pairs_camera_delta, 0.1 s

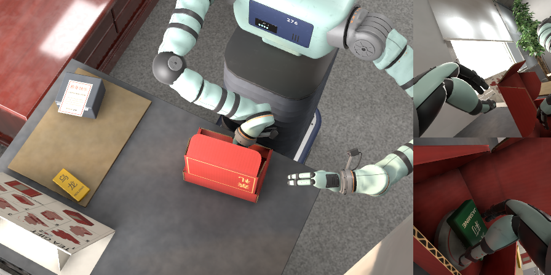R 63 80 1703, -35 28 89, -32 86 -39, 76, tips 12 -5 105, 18 83 106, 3 84 106. L 231 108 1489, -79 7 61, 61 2 79, 22, tips 13 -22 105, 18 -56 106, 4 -57 105. Base. Camera 2420, 0 -42 -91

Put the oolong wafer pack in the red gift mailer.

R: position x=+3 y=-13 z=-29 rotation rx=-0.7 ry=+1.1 rz=+0.6 grip=+1 thumb thumb_x=+0 thumb_y=-1 thumb_z=+0 middle middle_x=+0 middle_y=+0 middle_z=+0 | L: position x=+0 y=+0 z=+0 rotation rx=+0.0 ry=+0.1 rz=+0.0 grip=-1 thumb thumb_x=+0 thumb_y=+0 thumb_z=+0 middle middle_x=+0 middle_y=+0 middle_z=+0 | base forward=+0 left=+0 turn_left=+0.0
